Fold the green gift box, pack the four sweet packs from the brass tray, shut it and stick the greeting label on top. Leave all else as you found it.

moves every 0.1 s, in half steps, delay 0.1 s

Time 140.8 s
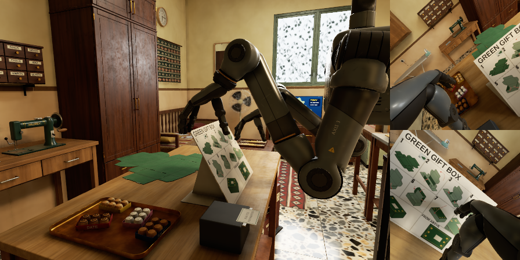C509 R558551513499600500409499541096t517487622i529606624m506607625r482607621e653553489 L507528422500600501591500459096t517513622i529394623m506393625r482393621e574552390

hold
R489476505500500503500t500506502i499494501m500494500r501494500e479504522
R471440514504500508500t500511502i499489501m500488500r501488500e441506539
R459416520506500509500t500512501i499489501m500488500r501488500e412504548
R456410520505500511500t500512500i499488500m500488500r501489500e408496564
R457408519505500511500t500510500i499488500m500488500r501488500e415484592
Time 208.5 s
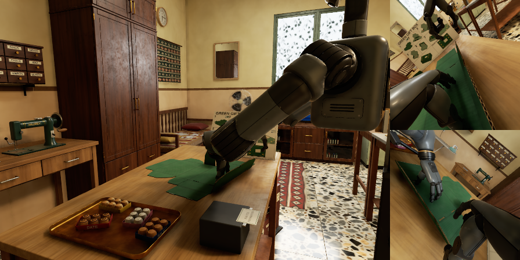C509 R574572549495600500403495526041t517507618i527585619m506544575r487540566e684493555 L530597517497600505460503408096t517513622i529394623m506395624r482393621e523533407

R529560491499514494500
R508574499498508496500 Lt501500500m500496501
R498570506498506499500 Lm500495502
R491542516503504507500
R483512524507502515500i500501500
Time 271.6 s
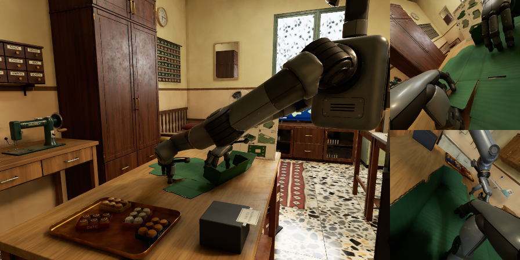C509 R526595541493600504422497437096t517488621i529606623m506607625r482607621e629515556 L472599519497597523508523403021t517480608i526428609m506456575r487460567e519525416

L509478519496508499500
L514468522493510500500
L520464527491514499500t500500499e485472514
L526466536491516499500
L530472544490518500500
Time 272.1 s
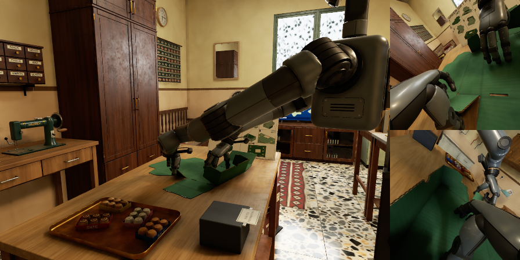C509 R526595541493600504422497437096t517488621i529606623m506607624r482607621e629515556 L477591525500598519498519402022t517480608i526428609m506456575r487460567e517521418

L537484548491516499500
L540496551494514498500
Rt501505501 L537512548498512499500
L535524544504510501500
L528538537512506504500t503497499
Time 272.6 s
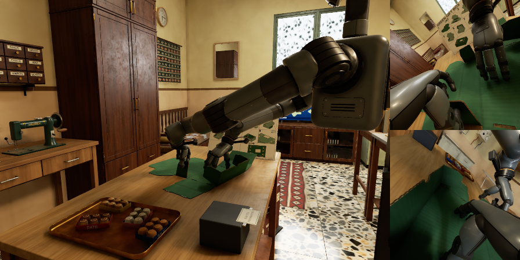C509 R526595541492600504422497437096t517488621i529606623m506607624r482607621e629515556 L488588536501599514485514402026t514483608i526428609m506454577r487460567e518518429

L519548528517504507500t504495499m500503497
L508544516m500501499
L503536510
L499530504t501499500
L496522502
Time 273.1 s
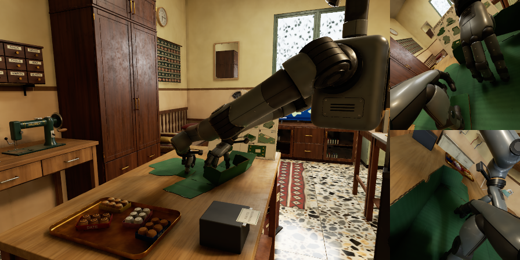C509 R526595541493600504422497437096t517488621i529606623m506607624r482607621e629515556 L493597541498598522481521404020t518478607i526428609m506457575r487460567e523523434

L496514502t500501500
L494508501
L491490496
L484472488t500502502
L473456476t499502501e469482454
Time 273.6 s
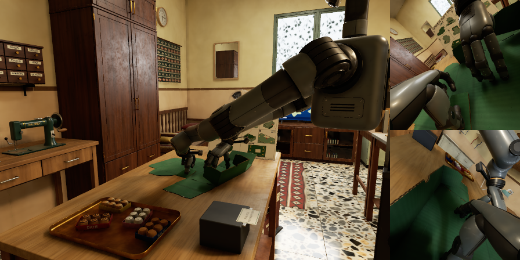C509 R526595541493600504422497437096t517488621i529606623m506607624r482607621e629515556 L492595541498598522481521404020t518478607i526428609m506457575r487460567e523524434

L466454466t499502501e469480451
Rm500497501 L459466458e475482453
L460482459501500498500
L473494476
Rm500497502
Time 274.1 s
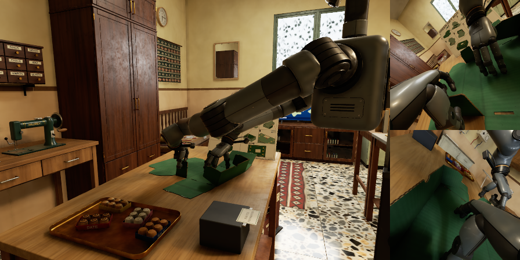C509 R526595541493600504422497437096t517488621i529606623m506607624r482607621e629515556 L483586530498597523482522404022t517480608i526428609m506457575r487460567e516520422

hold
hold
L495462497497496500500
L494426484496492499500
L487436449494488498500
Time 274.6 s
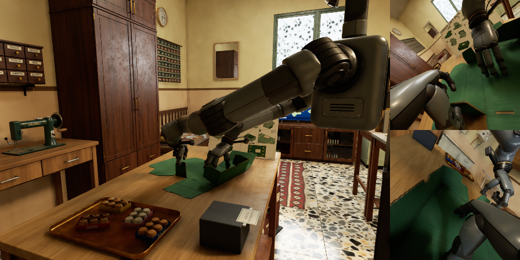C509 R526595541493600504422497437096t517488621i529606623m506607624r482607621e629515556 L483579529497598522483521404022t517480608i526428609m506457575r487460567e515518420

L483474417492486494500
L479494402492486494500
L480502400491486496500e497474407
L480506400491486496500
L480506400492486494500
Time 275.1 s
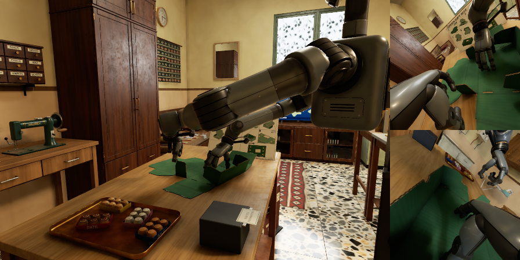C509 R526595541493600504422497437096t517488621i529606623m506607625r482607621e629515556 L479573505497599514496514401022t517480608i526428609m506457575r487460567e511512397

L481512406493488495500
L483524417492488497500
L487546446492492497500
Rm500498502 L490564476495496497500
L493572495498498499500
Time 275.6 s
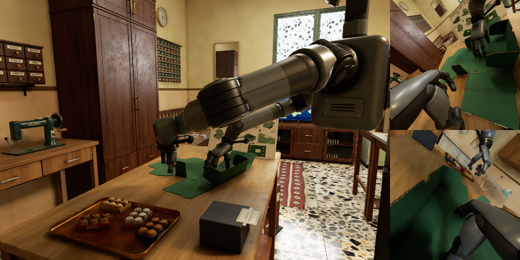C509 R526595541493600504422497437096t517488621i529606623m506607625r482607621e629515556 L476579484499600509507509401022t517480608i526428609m506457575r487460567e514507380

L494564501498498499500
L496544502
Rm500498501 L496524499
hold
L496506502
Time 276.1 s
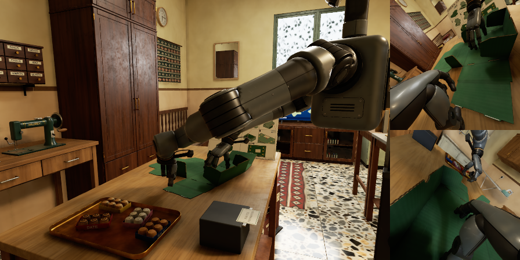C509 R526595541492600504422497437096t517488621i529606623m506607625r482607621e629515556 L476590483499600508508508401022t517480608i526428609m506457575r487460567e515513382

hold
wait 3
L496536502
L497568500e504524518
L499566502
L498542506
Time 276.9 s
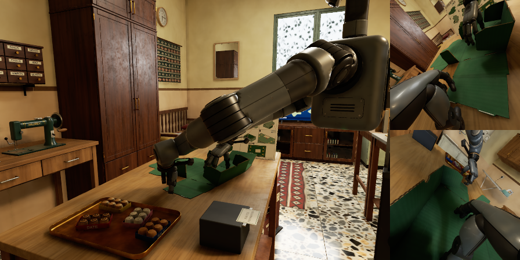C509 R526595541493600504422497437096t517488621i529606623m506607625r482607621e629515556 L476599483499600508508508401022t517480608i526428609m506457575r487460567e516516384

L501524508
L506518509t500499500
L510518514
L513516516
L509508511t501500501
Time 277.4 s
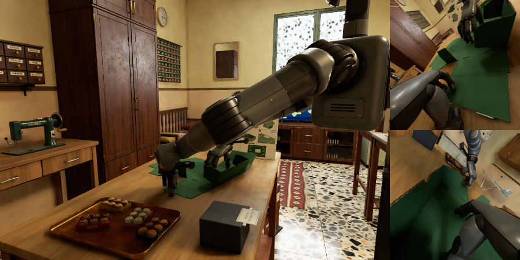C509 R526595541492600504422497437096t517488621i529606623m506607625r482607621e629515556 L477601485499600508508508401020t517479607i526429608m506457575r487460567e516518386

L505500506
Rm500498501 L504492508
L503484510t503500500
L506478512
L508474516t504499499
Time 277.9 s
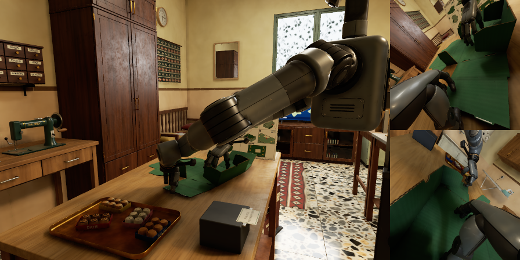C509 R526595541493600504422497437096t517488621i529606623m506607624r482607621e629515556 L478598486499600508508508401022t515481609i526428609m506457575r487460567e516517386

L512472518
L515470523t505497499
L519472528t506497498
L520476527t506496498
L506496509501498498500t507495498
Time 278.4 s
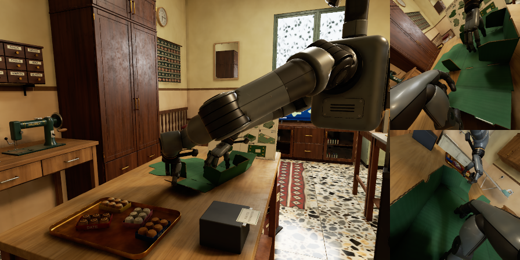C509 R526595541493600504422497437096t517488621i529606623m506607624r482607621e629515556 L480590488499600508508508401024t515482608i526428609m506457575r487460567e515514384

L488520489
L477532477508498499500t506496499
Rm500499502 L477534477516500499500
L482538480519500501500t502498500
L486540488518500503500t499500500
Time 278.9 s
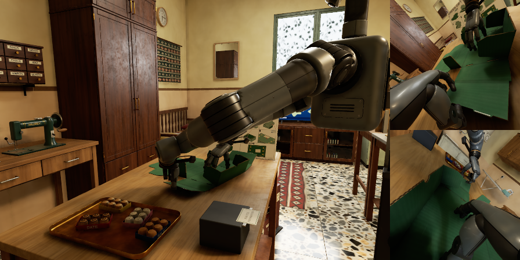C509 R526595541493600504422497437096t517488621i529606623m506607624r482607621e629515556 L477594485499599515508515401019t522477606i526428609m506457575r487460567e516515382

R503528500 L490532493512498501500t496502501
L492518497507498500500
Lt497502501
hold
hold
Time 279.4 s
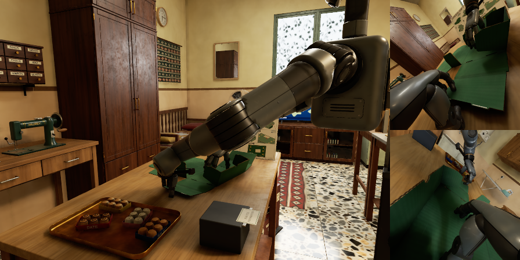C509 R526595541493600504422497437096t517488621i529606623m506607625r482607621e629515556 L476599483497597524508524403021t518479608i526428609m506457575r487460567e519519381

hold
L505506513498506499500
Rm500499501 L514506525498512499500
L518504530
R503528500 L516500526e494494508
L512484518e493484500
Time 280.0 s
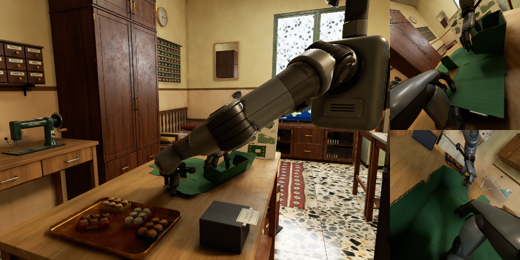C509 R526595541493600504422497437096t517488621i529606623m506607625r482607621e629515556 L479599487499597523503523403021t517480608i526428609m506457575r487460567e519520383

L503464510e493478490
R504528501 L505450513e492476487
Rm500499501 L511438520e489472487
L518432527e490472490
L523432536e492478497
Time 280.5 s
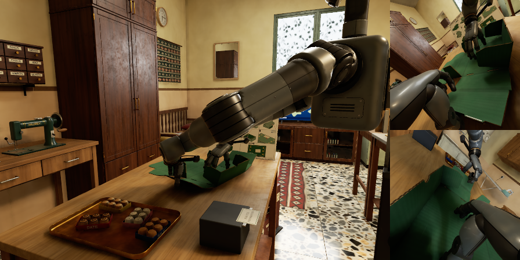C509 R526595541493600504422497437096t517488621i529606623m506607625r482607621e629515556 L482588490499597523503523403021t517480608i526428609m506457575r487460567e517514381

L532438545
Rm500499501 L536444550
L539454555t500500499
L534468549
L498500506
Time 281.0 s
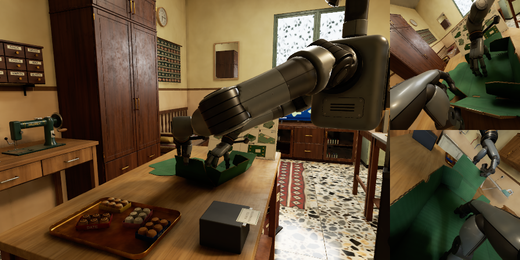C509 R526595541493600504422497437096t517488621i529606623m506607624r482607621e629515556 L492571502499597523503523403021t517480608i526428609m506457575r487460567e515512383

L459528458500502500500
L433524428494506498500
Rt501504501m500498501 L435498429488512499500t501499500
R503528500 L466464471482522502500
L502448521479532505500
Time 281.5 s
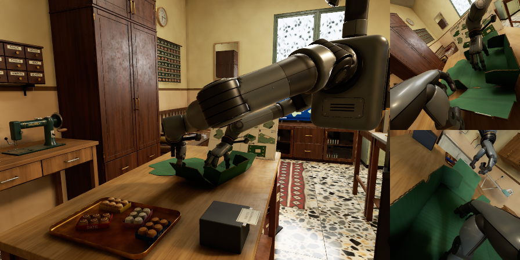C509 R526595541493600504422497437096t517488621i529606623m506607624r482607621e629515556 L483572491499598520499520402021t517480607i526428609m506457575r487460567e514506379

L515460569482536514500
L510488596488534524500
L501508609496532529500
L496520610500532532500
L492524607500532534500
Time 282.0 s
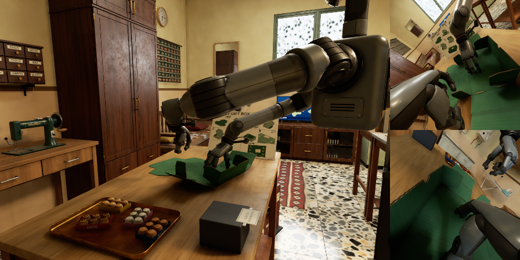C509 R526595541493600504422497437096t517488621i529606623m506607624r482607621e629515556 L485564508487599509467505406021t518479607i526428609m506457575r487460567e509505398

L493522600501530533500e506504595
L494516564501518520500t499500500
hold
L493506503502500501500
R503528500 L494504501
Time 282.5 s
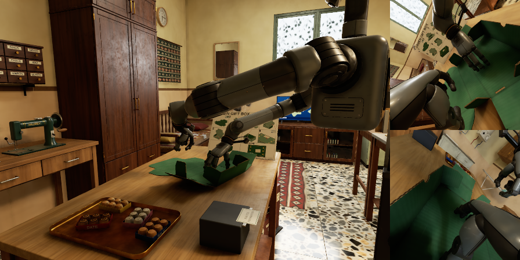C509 R526595541493600504422497437096t517488621i529606623m506607624r482607621e629515556 L484568527469594513449495414021t517479607i526428609m506457575r487460567e510507418

hold
Rm500499502
hold
hold
hold
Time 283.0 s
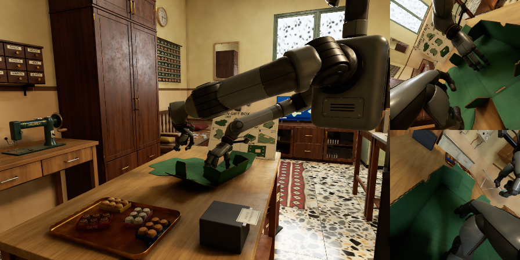C509 R526595541493600504422497437096t517488621i529606623m506607625r482607621e629515556 L484568527468594514449496414021t517479607i526428609m506457575r487460567e510507417

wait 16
Rm500500501
Lt500501502i500498503m500500502
Lt500507510i501490511m500498515r500501508
Lt500519515i502477515m500481537r500495531
Lt500527512i502472510m500450545r498464552
Lt500524505i502482503m500442532r495436544
Lm500462512r495440521
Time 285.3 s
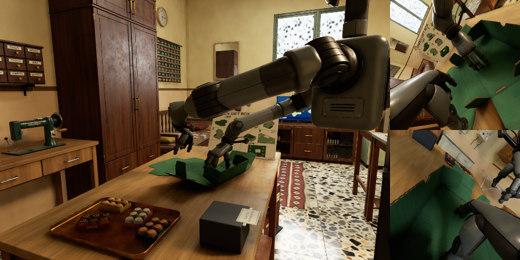C509 R526595541493600504422497437096t517488621i529606623m506607625r482607621e629515556 L484568527468594514449496414073t517502623i528400625m506426620r486443612e510507417

Li500496499m500481500r497471502
Lt500504499m500491499r499488498
Lt500498501i500501501m500501500r500498499
L496520502t500488501i499512501m500510500r500504499
L498540503t500483501i498516501m500513500r501510499
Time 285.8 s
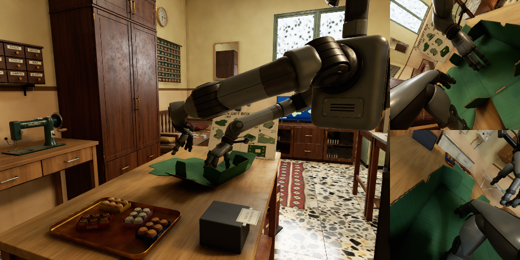C509 R526595541493600504422497437096t517488621i529606623m506607625r482607621e629515556 L484568527468594514449496414096t517511623i529396624m506398624r482396621e510507417

L499552502m500512500r501511500
Rm500500501 L497554500t500496500i500503500m500506501r501511500
Rm500500501 L497554500500498500500t500496500i500501500m500501500r501506500
Rm500500501 L497554500t500498500i500503500m500502500r500504500
Rm500500501 L496538502
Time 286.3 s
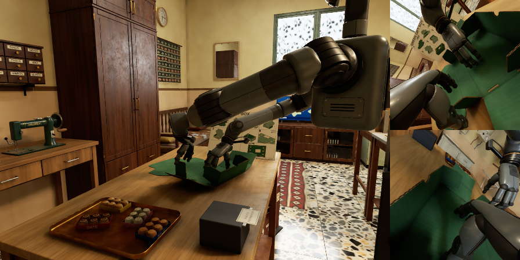C509 R526595541493600504422497437096t517488621i529606623m506607625r482607621e629515556 L484581526468594514450496414068t517495623i528410625m506410625r484411621e512512419

Rm500501500 L495518504
Rm500501500 L496506502
hold
Rm500500501 Lt500499500i500501500m500497500
Lt502484500i499513500m500487500r501507500
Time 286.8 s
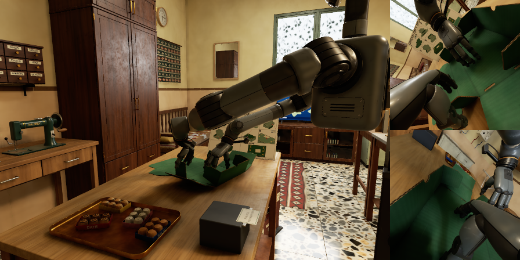C509 R526595541493600504422497437096t517488621i529606623m506607624r482607621e629515556 L485584526468594514450496414065t517494623i527413625m506412624r484412621e513514419

R504528501t500505501 L497504505t503479502i499507502
Lt503479501i499515499
Lt503480499i499515498
Lt503483498i499515497
Li499514496
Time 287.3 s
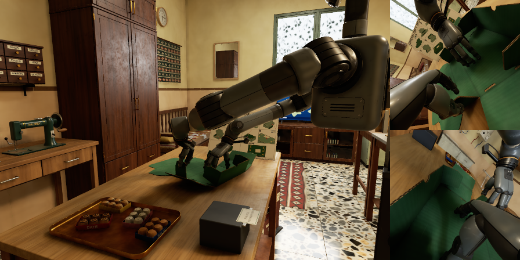C509 R526595541493600504422497437096t517488621i529606623m506607624r482607621e629515556 L485584527468594514450496414035t520467624i525432624m506400624r484419621e513514420

Li499514495
Rt501504501 Li499514494
Rm500499502 Lt500498499i499513493
Lt501495497i499513493
Lt501492497i499512493
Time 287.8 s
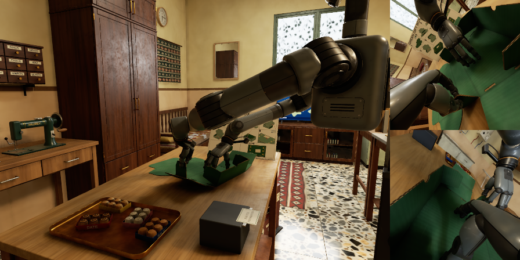C509 R526595541493600504422497437096t517488621i529606623m506607624r482607621e629515556 L485584527468594514450496414022t521462624i524448618m506400624r484419621e513514420

Lt502489496i499512493
Lt503483494i499512492
Lt503480492
R503528500 L496504502t504476491
L496502502
hold
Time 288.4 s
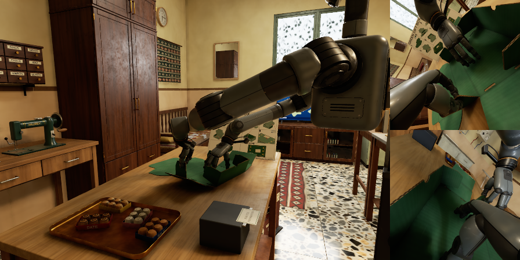C509 R526595541493600504422497437096t517488621i529606623m506607625r482607621e629515556 L484584527468594514450496414021t522462623i524449617m506400624r484419621e513514420

Rm500500501 L498502503t501495499
Lt501493497
Lt502490496
hold
L501502498498500499500t502484494
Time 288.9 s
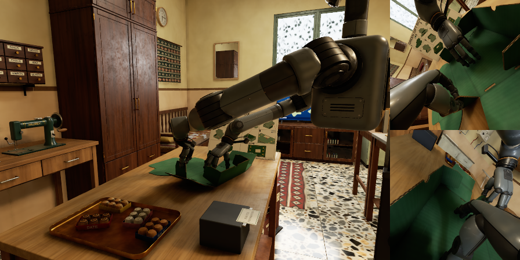C509 R526595541493600504422497437096t517488621i529606623m506607625r482607621e629515556 L485584527468594514450496414022t521464624i524451617m506400624r484419621e513514419

L506498495497498500500t503481493
L511496491496498502500
L517496490496498502500
L522498486494498501500
L524498483494498501500
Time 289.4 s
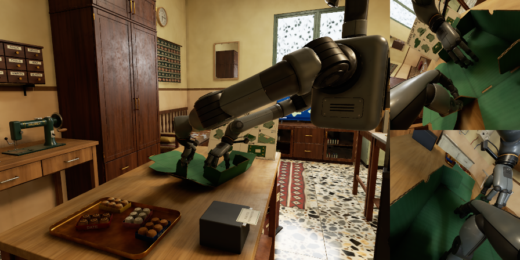C509 R526595541493600504422497437096t517488621i529606623m506607625r482607621e629515556 L487583525466593511451493413021t521462624i524450617m506400624r484419621e512514416

L526502481493498503500
Rm500501501 L526506481493498503500
L528510481493498503500
L528514481492498501500e498498486
L526520481492498501500
